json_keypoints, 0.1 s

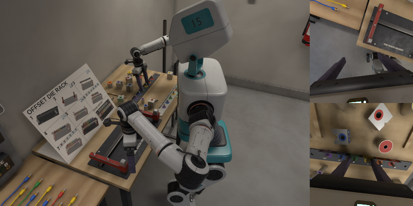R 362 -425 24, -19 6 -98, -36 -93 1, 80. L 335 335 193, 0 0 -100, 11 -99 0, 128. Base. Camera 197 963 1004, 5 -77 -63, -100 -6 -1
{"right": {"points": [385.5, -431.9, 141.2, 380.4, -378.1, 23.0, 344.0, -470.9, 24.4]}, "left": {"points": [335.2, 334.8, 313.0, 343.8, 261.2, 193.0, 327.2, 408.3, 192.9]}, "base": [0.0, 0.0, 0.000]}

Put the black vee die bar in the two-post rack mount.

{"right": {"points": [385.3, -432.0, 139.2, 380.4, -378.1, 21.1, 344.0, -470.7, 22.3]}, "left": {"points": [335.2, 334.9, 312.9, 343.9, 261.2, 193.0, 327.2, 408.3, 192.8]}, "base": [0.2, -0.3, 0.000]}
